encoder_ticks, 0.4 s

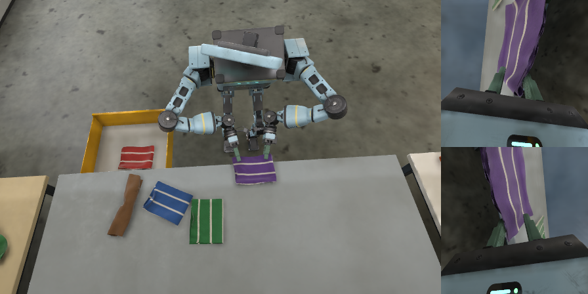R joints 116 36 -110 132 1 -81 16, 523 -79 819, 89 22 -40, 41 1 91, 38. L joints 128 28 -121 131 4 -82 28, 522 63 821, 89 -24 -40, -41 1 -91, 38. Torso joints 297. Base. Camera 1039 -141 2000, -45 -2 -89, 5 100 -5
3371,2454,801,3555,2062,1123,2226,38,3506,2366,666,3544,2098,1116,2371,38,297,0,0,2048

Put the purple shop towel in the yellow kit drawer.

3387,2458,817,3555,2088,1130,2214,38,3520,2372,681,3543,2120,1128,2359,38,297,0,0,2048
